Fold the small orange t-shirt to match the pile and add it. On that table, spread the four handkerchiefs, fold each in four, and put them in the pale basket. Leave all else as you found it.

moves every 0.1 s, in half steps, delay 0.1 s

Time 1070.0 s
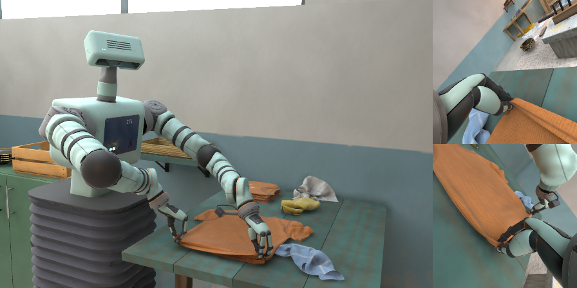C510 R473624543500600501599500484000t512536604i519546605m503538605e433555478 L535624515510599486440517578000t510466604i518461605m503459605e494572609

L495500496
hold
hold
hold
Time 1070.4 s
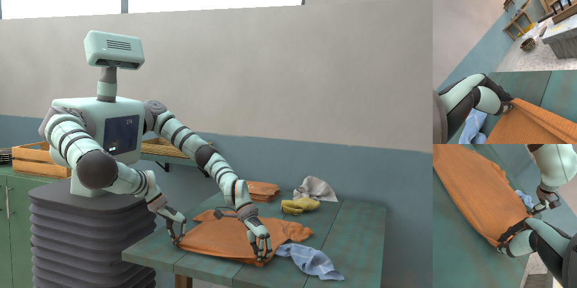C510 R472624542500600501599500484000t512536604i519546605m503538605e432554477 L534624514510598486440517578000t510466604i518461605m503459605e494572608

R499498502
hold
L499496504
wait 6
Lt507472485i497516490m501507495
Lt504495497i499496499m501493499
Lt503514500i500485500m501485500
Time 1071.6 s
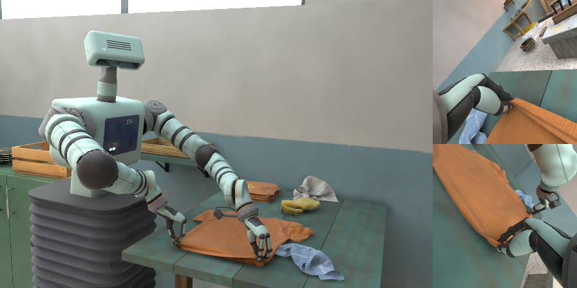C510 R472624542500600501599500484000t512536604i519546605m503538605e432554477 L534624514510598486440517578000t510466604i518460605m502457605e494572608

Lt503518501i500481501m501483500
Lt503520501i499479500m501485500
Lt501509500i499490500m500493500
Lt500502500i500497500
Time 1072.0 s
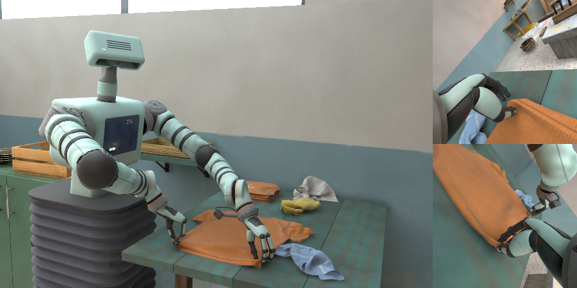C510 R472624542500600501599500484000t512536604i519546605m503538605e432554477 L534624514511598486440517578032t513483604i518438605m503439605e494572608

hold
hold
Li500501500
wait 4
L499498502502500501500
hold
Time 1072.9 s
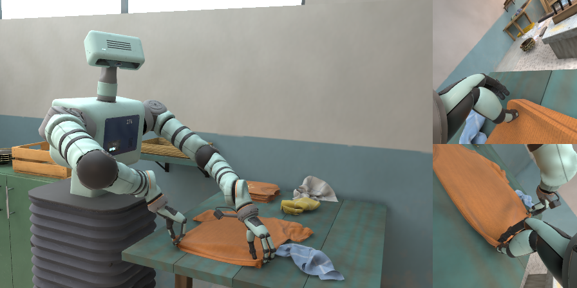C510 R472624542500600501599500484000t512536604i519546605m503538605e432554477 L534625514510599486440517578033t513483604i518438605m503438605e493572608

L499496502
L500496500
L500496496
L502496490498500499500
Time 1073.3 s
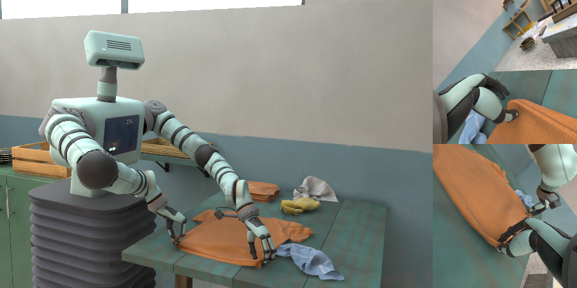C510 R472624542500600501599500484000t512536604i519546605m503538605e432554477 L535625514510599487440516578033t513483604i518438605m503438605e493571606

L505496483497500497500
L507496477497498497500
L505494476497498497500
L505490483495498496500
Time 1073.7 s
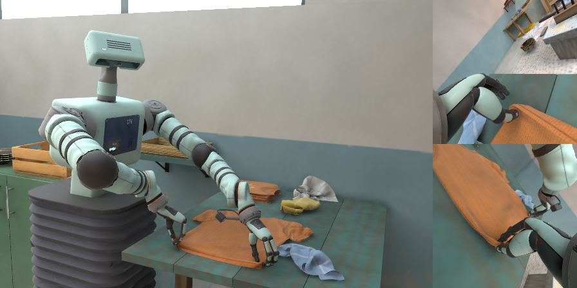C510 R472624542500600501599500484000t512536604i519546605m503538605e432554477 L536625509511598485439519577033t513483604i518439605m503438605e489568599

L502470488496496499500
L501450492498494499500
L500446500500492500500
L498450506502492501500
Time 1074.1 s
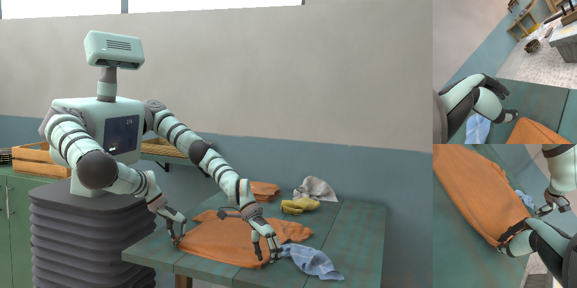C510 R472624542500600501599500484000t512536604i519546605m503538605e432554477 L538618505513598484437521575033t513483604i518439605m503438605e489565598

L495456519502492501500e525490523
L490462532503492503500
L489464551502490505500
L485464565503490503500
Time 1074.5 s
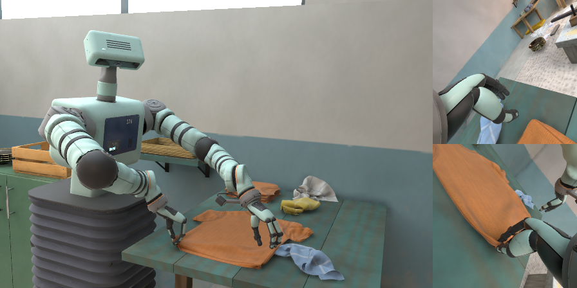C510 R472624542500600501599500484000t512536604i519546605m503538605e432554477 L536609510513598487432518571033t513483604i518439605m503438605e496565607

L483466577503492503500
L481470587503492503500
L478470595504490506500
L477474598504490506500e524508582
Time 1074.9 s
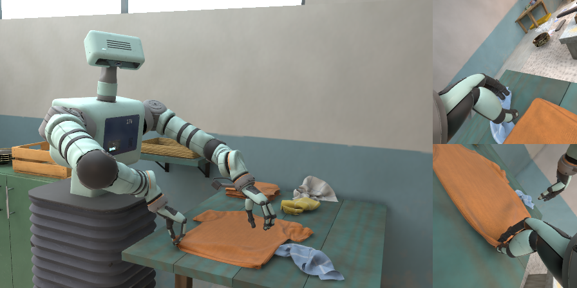C510 R472624542500600501599500484000t512536604i519546605m503538605e432554477 L533602528512599489426516566033t513483604i518439605m503438605e503569625

L477478603505492504500
L476480605507492505500
L477482603504490506500
L478486601504490506500
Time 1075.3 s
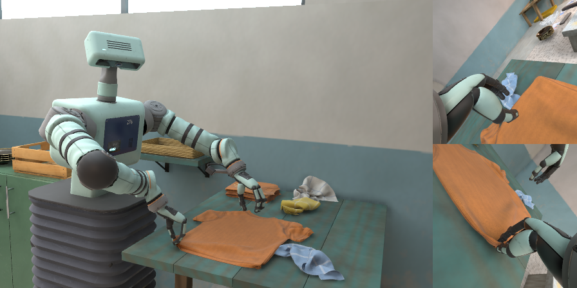C510 R472624542500600501599500484000t512536604i519546605m503538605e432555477 L528597550510599492422513561033t513483604i518439605m503438605e506570644

L477490596505492504500
L480494591507492505500
L482496585
L481498581504498506500
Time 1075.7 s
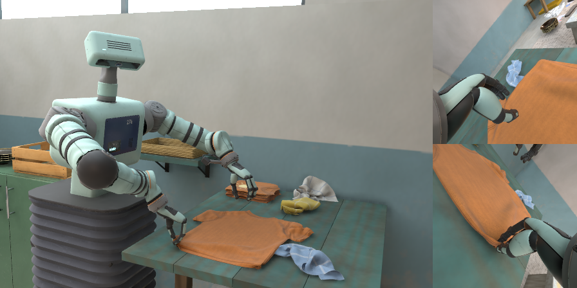C510 R472624542500600501599500484000t512536604i519546605m503538605e432555477 L523596571508600495418509556033t513483604i518439605m503438605e504569662

L481500581504500506500
L483500581504500506500
L483502581504500506500
L481504581504500506500
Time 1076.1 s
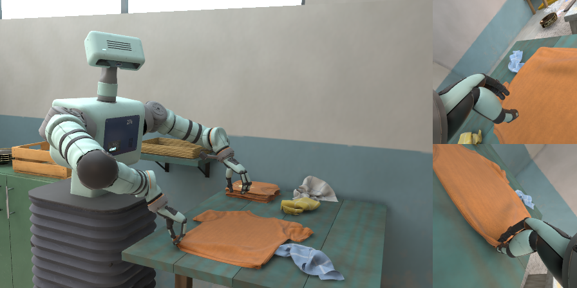C510 R472624542500600501599500484000t512536604i519546605m503538605e432555477 L520596589505600496417506556033t513483604i518439605m503438605e499565680

L481504583504500506500
L483506581505500504500
L485506565505500504500
L490506548
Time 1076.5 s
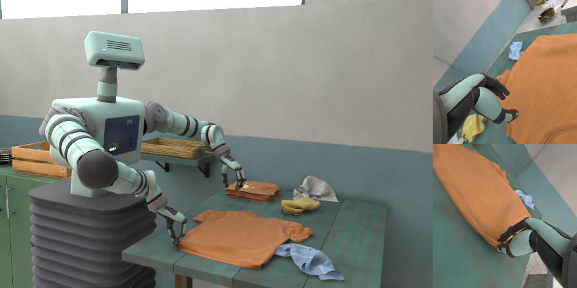C510 R472624542500600500599500484000t512536604i519546605m503538605e432555477 L516598607501600499417502556033t513483604i518439605m503438605e490557696

L494502526501500503500
L497498507
hold
hold
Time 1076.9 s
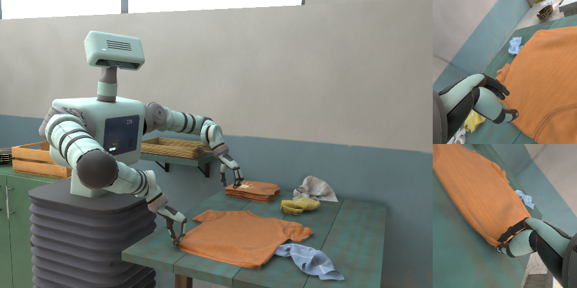C510 R472624542500600500599500484000t512536604i519546605m503538605e432555477 L515598611500600500417500556033t513483604i518439605m503438605e488555699

hold
hold
L496498499
hold
hold
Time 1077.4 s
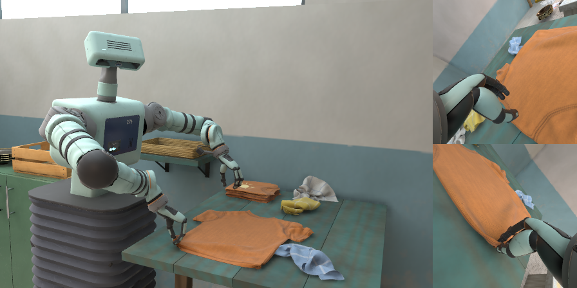C510 R472624542500600500599500484000t512536604i519546605m503538605e432555477 L515598611500600500417500556033t513483604i518439605m503438605e488555699

hold
R501498498e506490502 L501496498 B498500500
R508498497e506488502 L507496494 B495500500
R513496494 L511496494 B492500500
R514496491 L516496493 B490500500
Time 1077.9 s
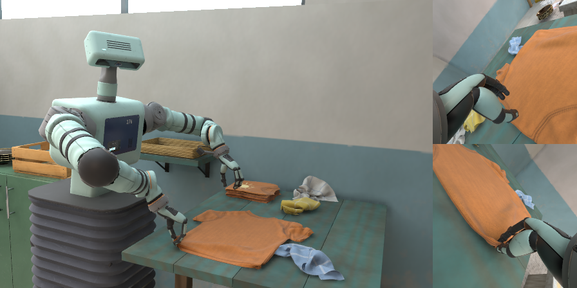C510 R473625542500600501599500484000t512536604i519546605m503538605e431553478 L516599611500600500417500556033t513483604i518439605m503438605e487556699

R517496489 L519496490 B488500500
R521496491 L520496488 B488500500
R518496492 L516498491 B489500500
R514498492 L514498492 B491500500
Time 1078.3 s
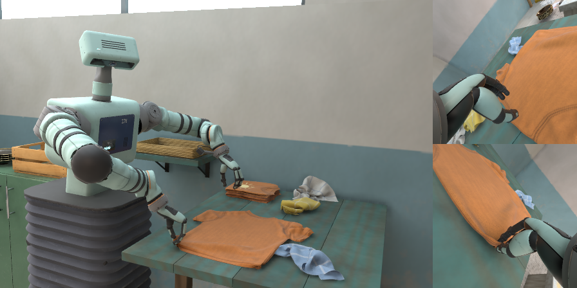C510 R473624542500600500599500484000t512536604i519546605m503538605e426551480 L515598611500600500417500556033t513483604i518439605m503438605e484557698

R508498495 L508498495 B494500500
hold
hold
hold
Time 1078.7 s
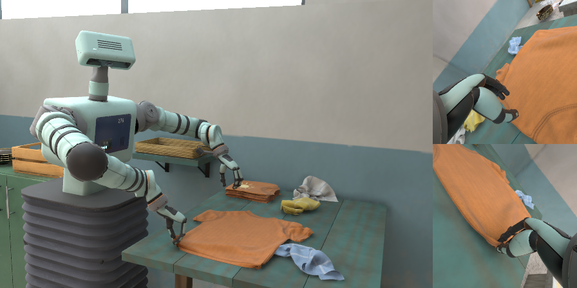C510 R472624542500600500599500484000t512536604i519546605m503538605e425551481 L515599611500600500417500556033t513483604i518439605m503438605e483558698

R498498499 L498498499
R496498500e499498504 L496498500e496500499
R496498500e495494507 L496498500e494496498
R497498501e495490509 Le491494496
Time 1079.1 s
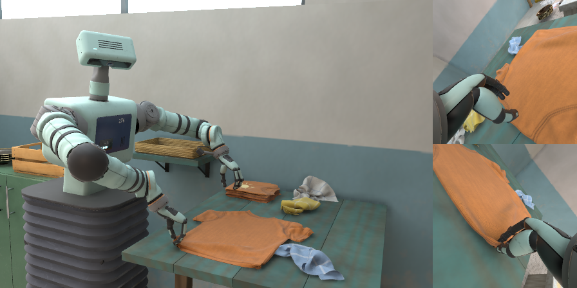C510 R473624542500600500599500484000t512536604i519546605m503538605e424550481 L515599611500600500417500556033t513483604i518439605m503438605e483557698

Re494488510 Le489494496
Re493484512 Le487492495
Re492484514 Le487490495
Re492484514 Le487486495
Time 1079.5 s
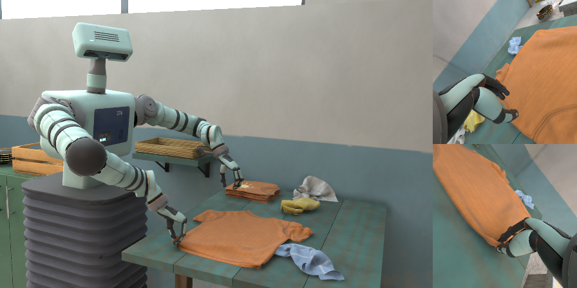C510 R473625542500600500599500484000t512536604i519546605m503538605e423547484 L515599611500600500417500556033t513483604i518439605m503438605e480555697

Re492484514 Le485486494
Re492482514 Le485486494
Re493484512 L497498501e487486495
Re496486511 Le490488494
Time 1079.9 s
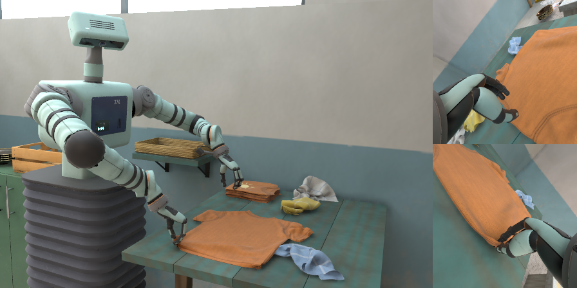C510 R473625542500600500599500484000t512536604i519546605m503538605e421543487 L515599611500600500417500556033t513483604i518439605m503438605e477551696

R498496499e497490507 L498496499e493492495
Re498492506 Le495494496
R498496499
hold
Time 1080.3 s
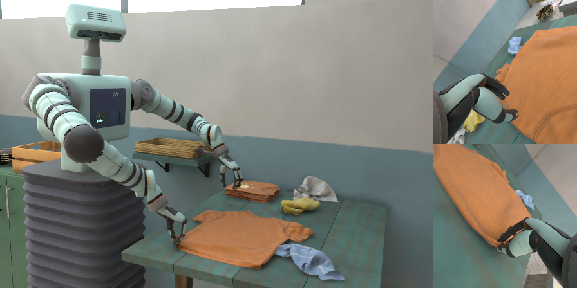C510 R473624542500600500599500484000t512536604i519546605m503538605e421541488 L515599611500600500417500556033t513483604i518439605m503438605e475549696

hold
hold
hold
L484502509500498500500
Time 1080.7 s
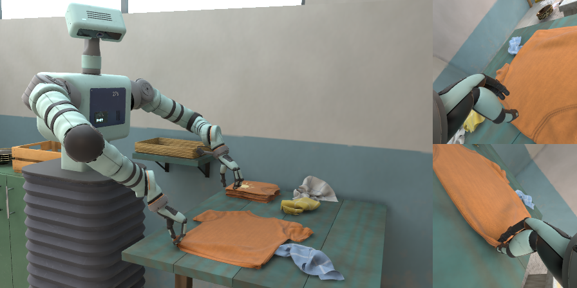C510 R473624542500600500599500484000t512536604i519546605m503538605e421541488 L515599611500600500417500556033t513483604i518439605m503438605e476550696

L469512518500494500500
L458522526500492500500
L448528529500490500500
L449534527500488500500
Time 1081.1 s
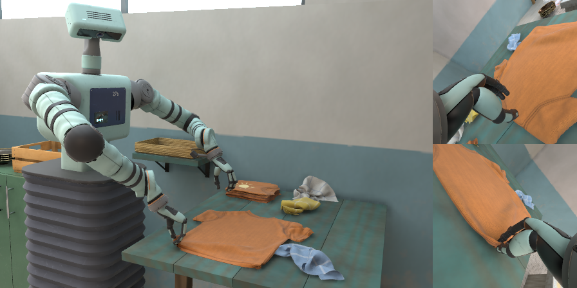C510 R473624542500600500599500484000t512536604i519546605m503538605e421541488 L507604616500600500414500551033t513483604i518439605m503438605e469552701

L456536524500488500500
L465538519500488500500
L473540515503488499500
L481544510503492499500
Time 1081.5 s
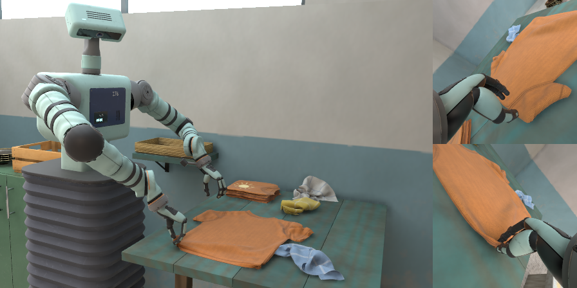C510 R473624542500600500599500484000t512536604i519546605m503538605e421541488 L499613621500600500410500543033t513483604i518439605m503438605e462558703

L487546506500496500500
L490544503
L493540502
L496530500
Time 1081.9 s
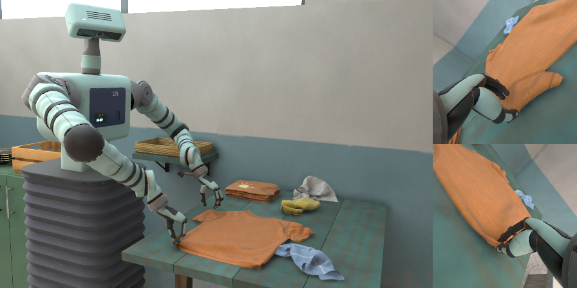C510 R473624542500600500599500484000t512536604i519546605m503538605e421541488 L497624622500600500409500541033t513483604i518439605m503438605e458563702

L497520501
L498514499e502502494
L498510499
hold
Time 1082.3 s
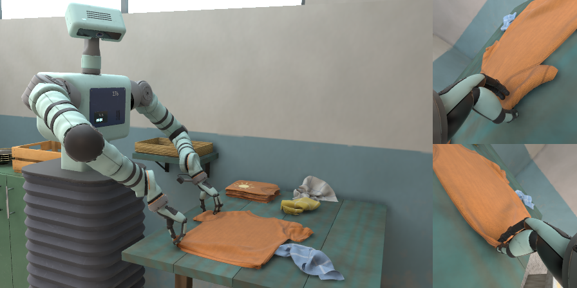C510 R473624542500600500599500484000t512536604i519546605m503538605e421541488 L497628622500600500409500541033t513483604i518439605m503438605e457564701

L498500499
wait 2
L500500500t500498500i500502500m500502500
L503500499t500496500i500504500m500504500
L505500498t500496500
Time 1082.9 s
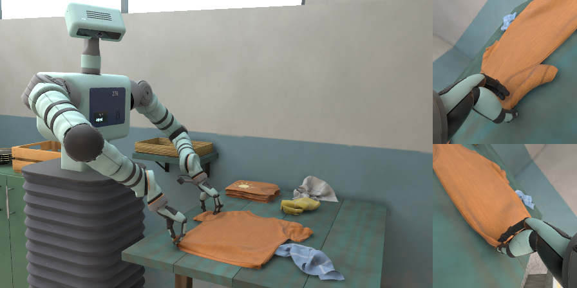C510 R472624542500600500599500484000t512536604i519546605m503538605e421541488 L497628621500600500409500541029t513482604i518441605m503440605e458564701

L503498497t500496500i500503500m500504500
L503498499t500496501i500503501m500504501
L505498498t500496500i500503501
L505498498t500496500i500503500m500504500
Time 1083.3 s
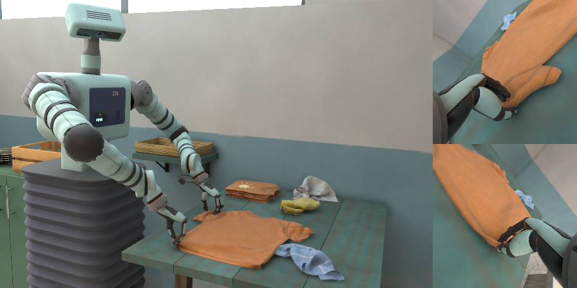C510 R473624542500600500599500484000t512536604i519546605m503538605e421541488 L499628621500600500409500541019t513477605i518447605m503446605e458564700

L503500497t500494500i500505500m500505500
L503500497i500504500
L504498500t500495500i500504501m500504501
L504498500t500494499i500504500m500504500
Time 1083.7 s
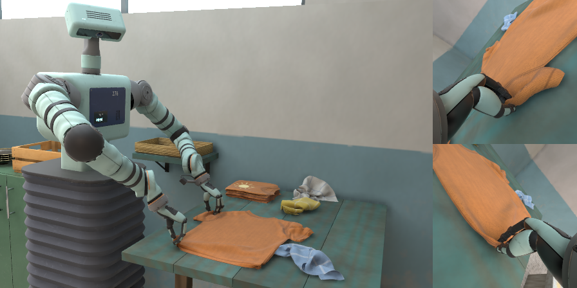C510 R473624542500600500599500484000t512536604i519546605m503538605e421541488 L500628620500600500409500541008t513472605i518452605m503451605e459565700

L503500497t500494500i500505500m500505500
L501500498t500494500i500505500m500505500
Lt499494499i500505499m500505500
Lt499498499i500506499m500506500
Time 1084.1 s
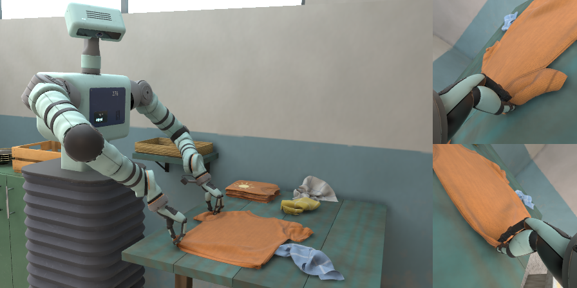C510 R472624542500600500599500484000t512536604i519546605m503538605e421541488 L501628620500600500409500541002t513470606i518456606m503456606e459565699

Li500504499m500506500
Lt500487496i499506498m501503498
Lt502471488i498515493m501506495
Lt505459478i497523487m501511492
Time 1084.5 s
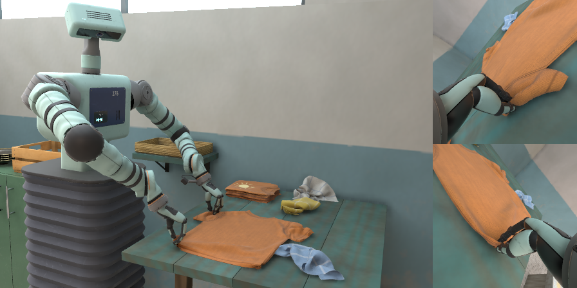C510 R473624542500600500599500484000t512536604i519546605m503538605e421541488 L501628620500600500409500541000t513470606i518457606m503458605e460565699

Lt505457474i497526484m501512492
Lt505458474
L500496500
R501492498501502503500 L503488499501500503500
R502486494502502507500 L503478497502500505500
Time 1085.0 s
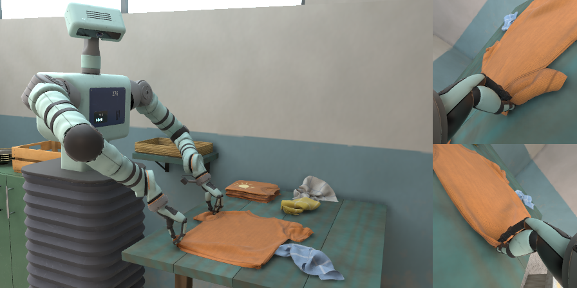C510 R473624542500600501599500484000t512536604i519546605m503538605e421541488 L501627620500600500409500541000t514468605i518457606m504459605e460564699

R505482491501502509500 L506466496503500508500
R508480490501504509500 L510458495505500508500
R509480488502504511500 L514460492505500510500
R511482489502504511500 L516466491505500510500
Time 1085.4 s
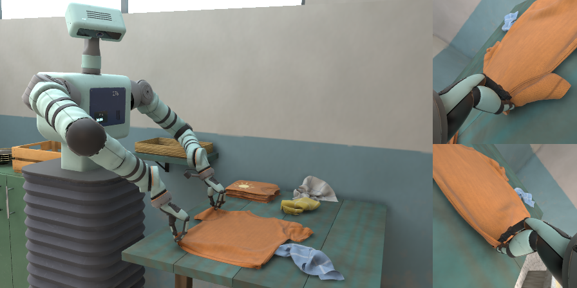C510 R474621540493600502598507482000t512536604i519546605m503538605e423535488 L503620619494600503409493541000t514468605i518457606m504459605e465560698

R513484490500504511500 L519470490505500510500
R513486490502506511500 L521472489505500510500
R515488489503506510500 L524476488505500510500
R518490488501504509500 L527478485505500510500
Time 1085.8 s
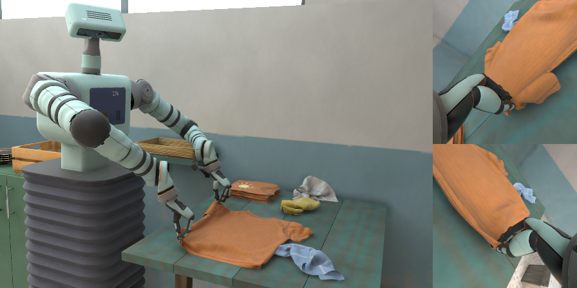C510 R477618538484599504596516478000t512536604i519546605m503538605e426531489 L508615617486599506410484540000t514468605i518457606m504459605e472557694

R518492488503504510500 L533480483503500508500
R518492488503506510500 L535484481503500508500
R520492488502506507500t506536476 L533488483505500508500
R520494486502506507500 L532492484505500508500
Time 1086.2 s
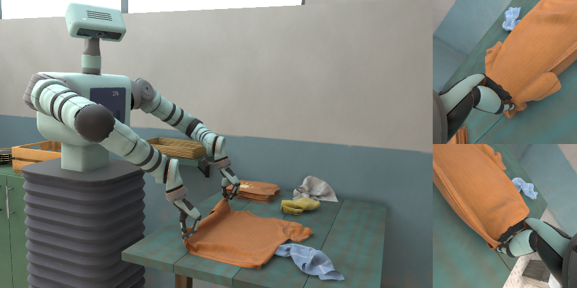C510 R481617535477597506594524475000t513536604i519546605m503538605e428528490 L515612613478597509411476540000t514468605i518457606m504459604e478555687

R520498488503506510500e518490515 L532498484503500510500
R519502490504506512500 L532504484505500510500
R518504488504508512500 L530510484505500510500
R517504489503508510500 L529514486505500508500
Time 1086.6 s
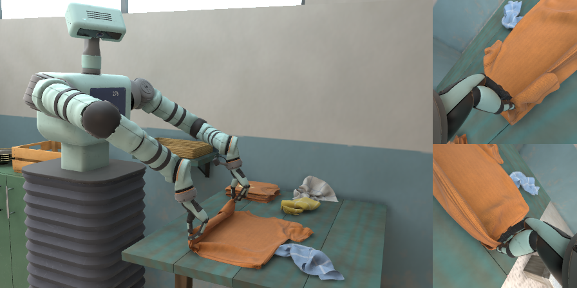C510 R486617533469595510590532471000t513536604i519546605m503538605e432527494 L522612610470595513414468539000t514468605i518457606m504459604e483555679

R512504492502504507500 L521512489504500506500
R507502494502502505500 L514508492501500503500
hold
R500496500 L498498499500500500500
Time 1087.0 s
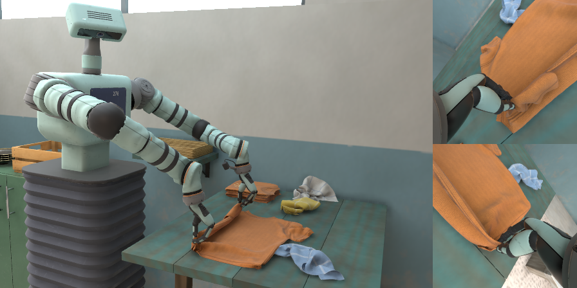C510 R489619531465593513587538469000t513536604i519546605m503538605e433528495 L527615608466593515415463538000t514468605i518457606m504459604e484555674

hold
hold
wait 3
L497496501
R499498497500502500500 L500498500502500501500
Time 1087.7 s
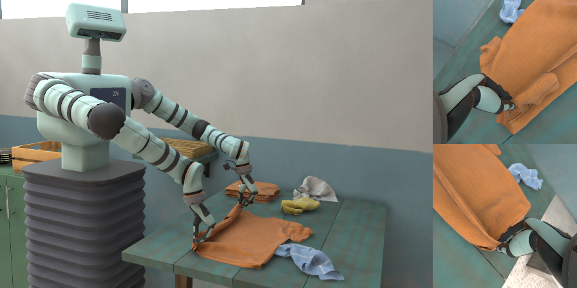C510 R489618531465593513587537469000t513536604i519546605m503538605e433528496 L527615608466593515415463538000t514468605i518457606m504459604e484555674

R504500495501502503500 L508500497503500503500
R509502493503502508500 L516504493503500508500
R513506490504504512500 L521508489505500510500
R513510490505506515500 L522514487506500513500
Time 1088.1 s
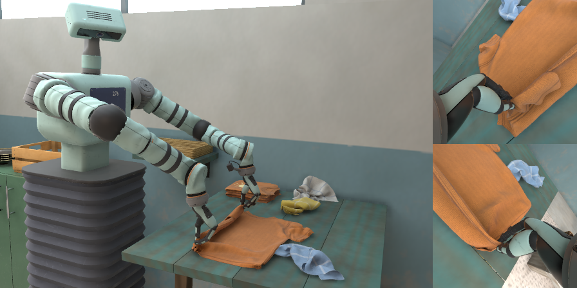C510 R491620530460590515584543467000t513536604i519546605m503538605e434530498 L530617606460590518418457537000t514468605i518457606m504459604e486555668

R513514490505506515500 L519520490507500516500
R509516493506506513500 L514520492506500513500
R503512497505506508500 L507516494505500508500
R501508498504504506500 L501512498504500506500
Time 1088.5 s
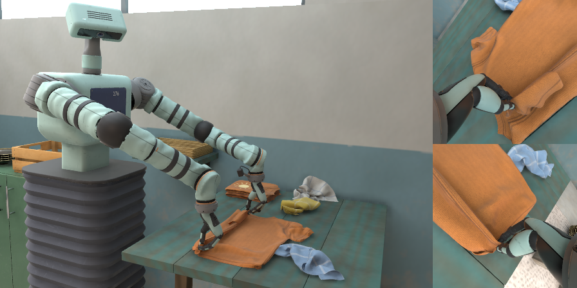C510 R493623528452585521578553466000t513536604i519546605m503538605e436535503 L534622605451584522423446534000t514468605i518457606m504459604e488555657

hold
hold
L498496499
hold
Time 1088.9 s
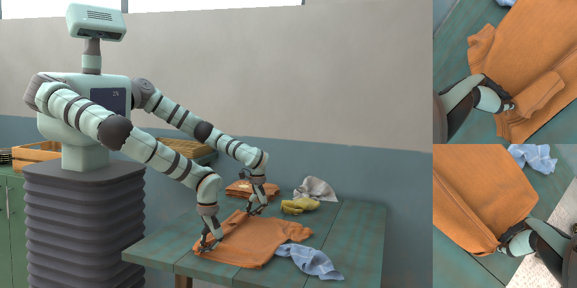C510 R494624528451584522577554466000t513536604i519546605m503538605e436536503 L534623605450584522423445534000t514468605i518457606m504459604e488555655

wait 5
Rt506534478i497478488m502488492 Lt505461476i497526485m501510494
Rt503521489i498489494m501498496 Lt502475487i498514493m500501498
Rt501496499i499505499m500514500 Lt500499498i500494499m500488501
Rt500481501i499514500m500521500 Lt499514499i499483500m500482501
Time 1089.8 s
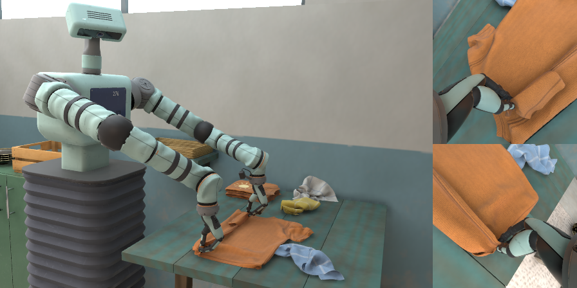C510 R494624528451584522577554466000t513537604i519548605m503540605e436536503 L534623604450584522423446534000t514467605i519456606m503458604e488555655

Rt499478501i499514501m501518500 Lt499517500i498482499m501483501
Rm501513500 Lt499515500i499487499
Rt500494500i500504500m500505500 Lt500506500i500496499m500495500
Lt500501500m500499500
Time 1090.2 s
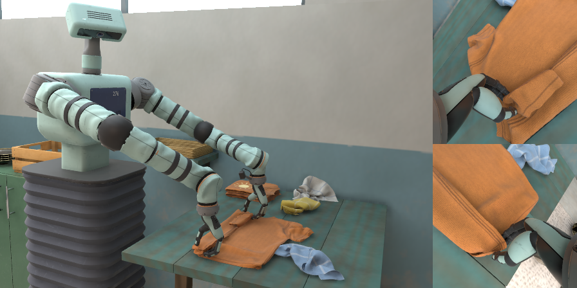C510 R494624528451584522577554466032t512517604i518562606m504561605e436536503 L534623604450584522423445534031t513482604i518438605m504440605e488555655

Ri500499500 Li500501500
hold
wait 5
L497496501499500497500
R497496501499500497500
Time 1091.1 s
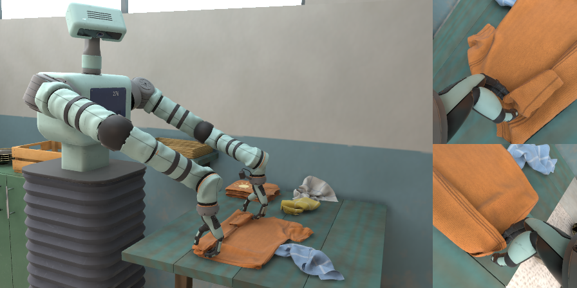C510 R494624528451584522577554466032t513517605i518561605m503562605e436536503 L534623604451584522423446534031t513482604i518439605m504439605e488555656

R497494501498500495500 L497496501498500495500
R498494499497500492500 L498494499497500492500
R501496498494500487500 L501494498494500487500
R504496495492500482500 L503494497492500482500
